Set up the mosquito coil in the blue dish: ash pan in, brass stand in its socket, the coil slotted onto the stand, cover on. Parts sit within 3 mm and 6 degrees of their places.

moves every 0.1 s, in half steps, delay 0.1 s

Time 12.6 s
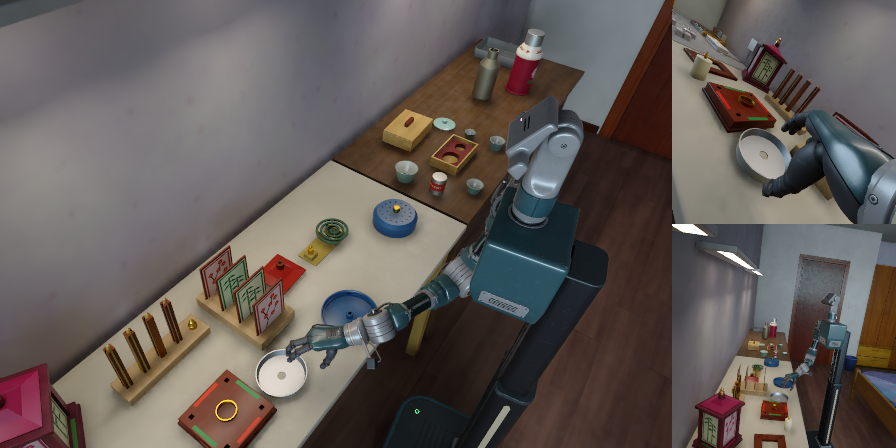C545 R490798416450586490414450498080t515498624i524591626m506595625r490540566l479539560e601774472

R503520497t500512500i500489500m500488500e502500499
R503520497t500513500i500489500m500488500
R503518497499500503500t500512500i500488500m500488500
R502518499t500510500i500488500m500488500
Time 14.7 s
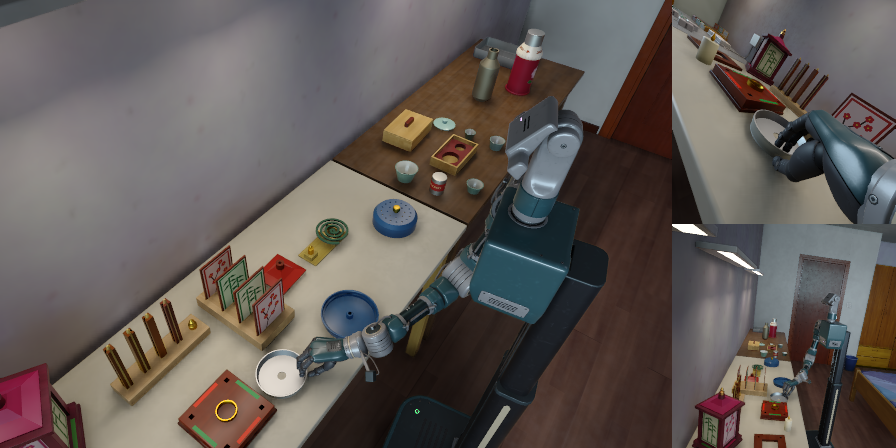C545 R490813416449585489414449498009t516535624i524558626m506558626r490540566l479539559e602774471

Rt499504500i500494500m500494500
Rt500505500i500494500m500494500
R501496497t500506499m500499499
R501484497t500502500m500498499
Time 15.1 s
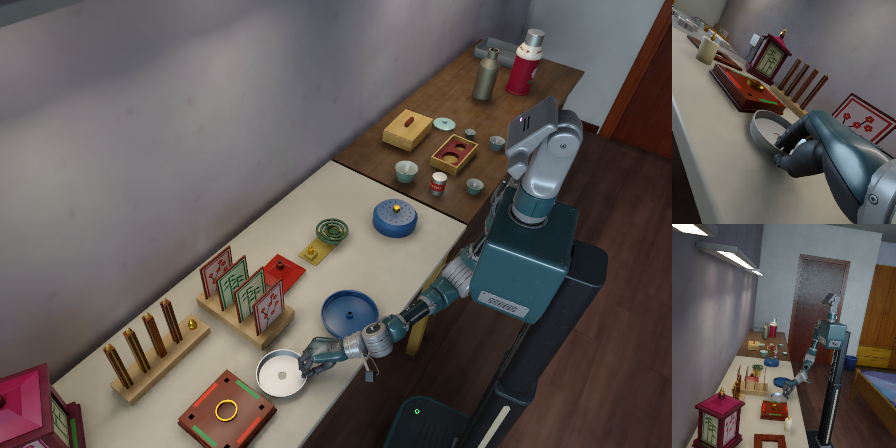C545 R490813416449585489414448498000t515538625i524553626m506553626r490540566l479539559e602774471

R502466499t501507498i498496498m500496498
R506440506t501512495i498493497m500493497r500500497l500500498
R516424518t502517493i497491496m499492496l501500497e503498541
R535422535r500500497e517498558
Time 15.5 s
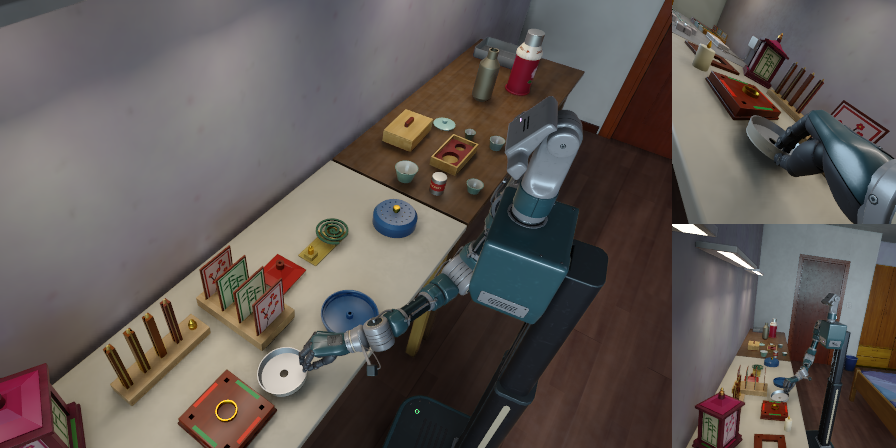C545 R492802417449585489414448498000t515539624i524552626m506553626r490540564l479539558e602774476

R552432554m499491495r500500497l501501497e536496568
R565448567r500500497e552494573
R570460571r500500497l500500498e562490576
R574474574r500500497l500500498e570486576
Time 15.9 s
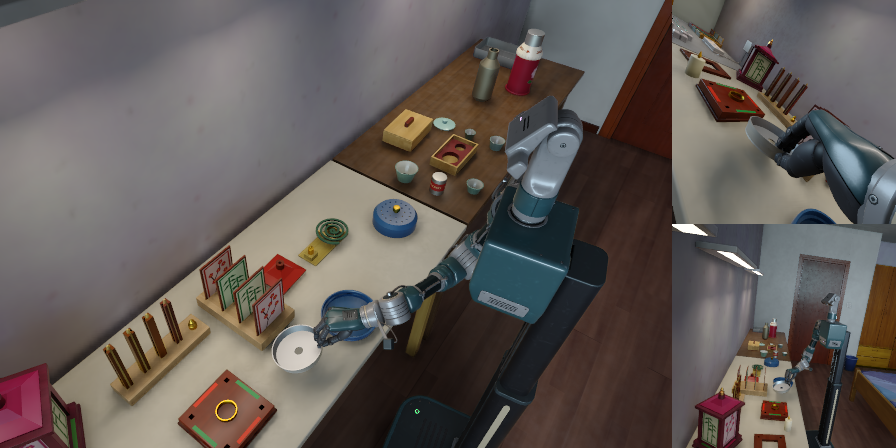C545 R504790430449585489414449498000t515539624i523552626m506553626r490540560l479540555e612772491

R574482576e576478576
R574490576i499492497r500501498l500501498e580470574
R574496576500502500500e584462573
R576504576e586456568
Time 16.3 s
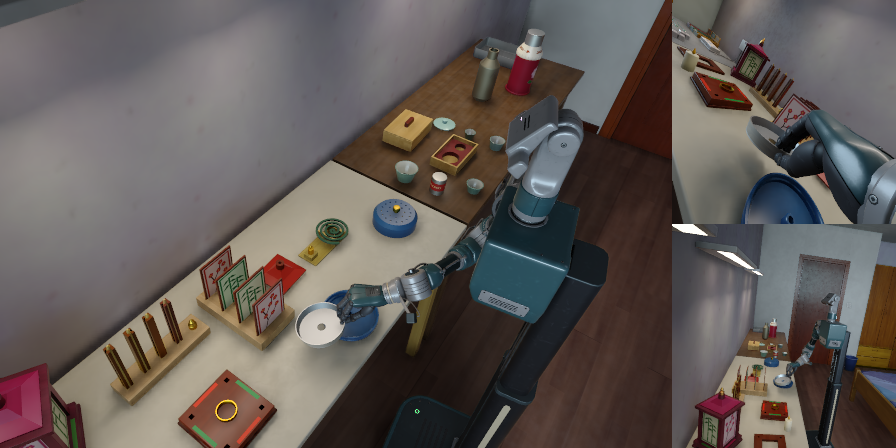C545 R520788447449585489414449499000t515539624i524552626m506553626r490540558l479540552e628766506

R574508576r500501499l500501499e589448563
R568512570e583446552
R560516558e572450539
R543520540r499501499l500501499e554464522
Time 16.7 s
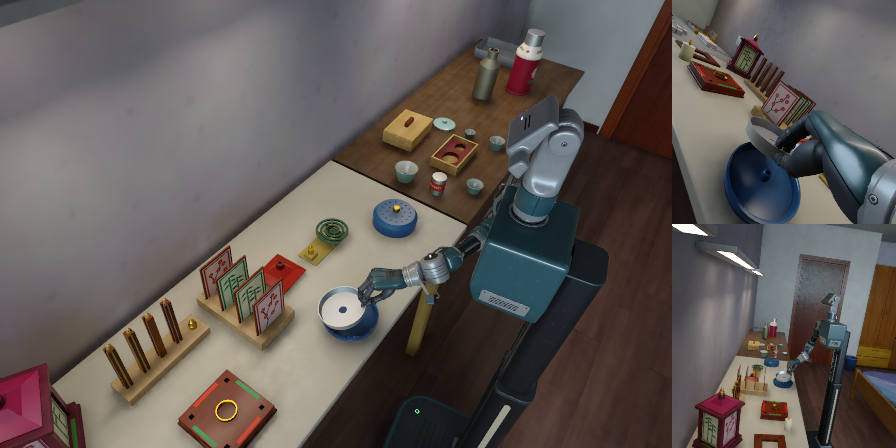C545 R534790462449586489414449499000t515539624i525551626m506553626r491541557l478541551e645756517

R527520525e537478511
R512512511e520488504
Rr500502499e509496501
hold
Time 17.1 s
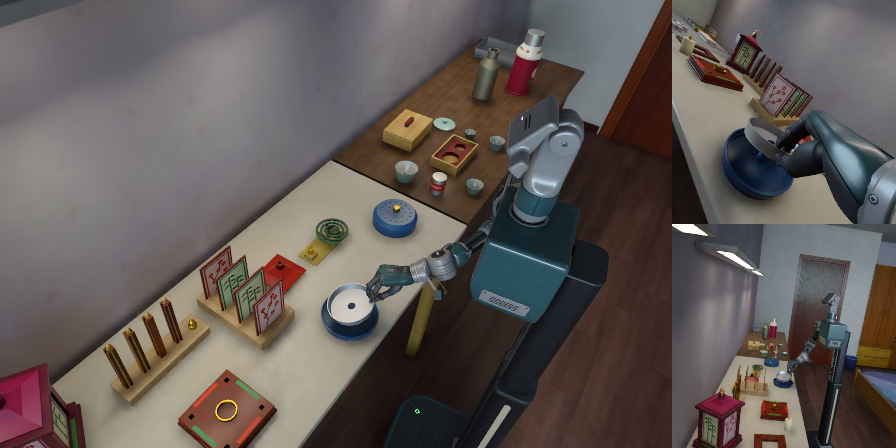C545 R538793465449585489414449499000t515539624i525551626m506553626r490542556l478542551e650753518

hold
R501498497501500502500
hold
R499506498
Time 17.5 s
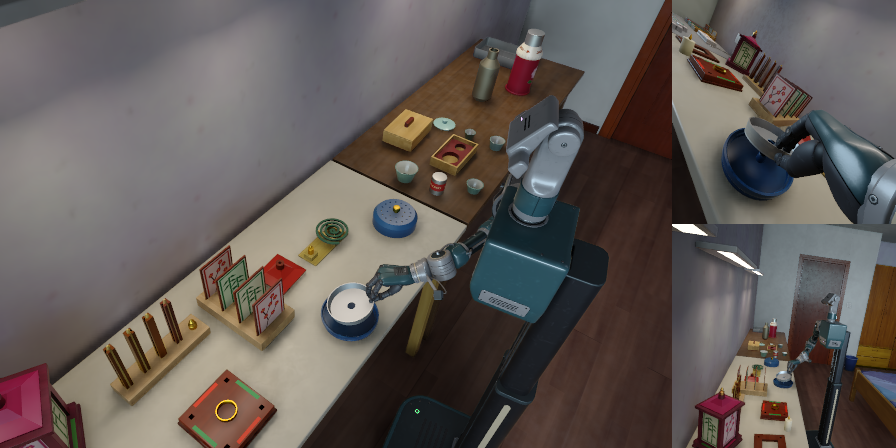C545 R538793465449585490414448499000t515539624i525551626m506553626r490543555l478542551e650753518

R498520501
R498532501
R497534499
R499534498
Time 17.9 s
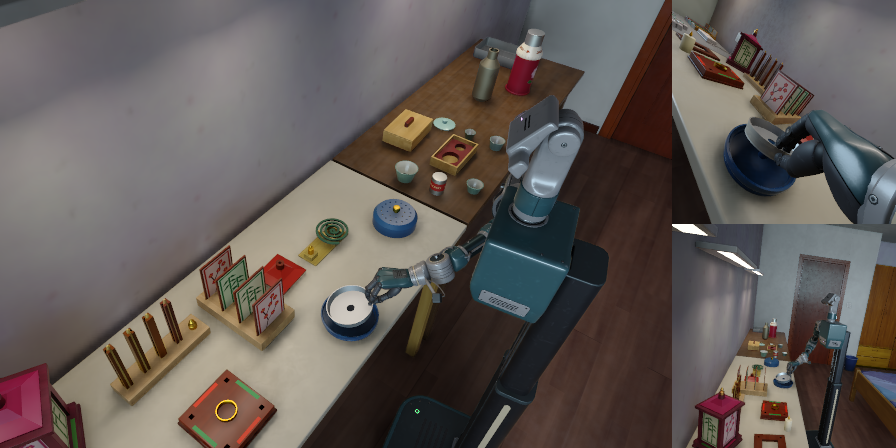C545 R537798466449585490414448499000t515539624i525551626m506553626r490543555l478542551e651755515

R499532498
R501528497499500496500
R499522498500500487500e475496521
R499516498500500481500
